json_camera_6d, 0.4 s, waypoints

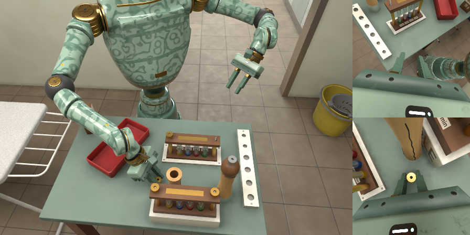R -63 219 857, 49 70 52, -35 71 -62, 23. L 221 -114 942, -47 82 32, -63 -57 53, 33. Base. Camera 808, -3 -66 -75
{"right": {"position": [-0.063, 0.219, 0.857], "rotation": [0.799, -0.120, -0.589, -0.347, 0.708, -0.615], "gripper": 0.023}, "left": {"position": [0.221, -0.114, 0.942], "rotation": [-0.612, -0.049, -0.789, -0.634, -0.567, 0.526], "gripper": 0.033}, "base": [0.000, 0.000, 0.000]}

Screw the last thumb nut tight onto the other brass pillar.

{"right": {"position": [0.021, 0.106, 0.808], "rotation": [0.834, -0.216, -0.507, -0.204, 0.734, -0.648], "gripper": 0.021}, "left": {"position": [0.220, -0.114, 0.942], "rotation": [-0.612, -0.049, -0.789, -0.634, -0.566, 0.527], "gripper": 0.033}, "base": [0.000, 0.000, 0.000]}
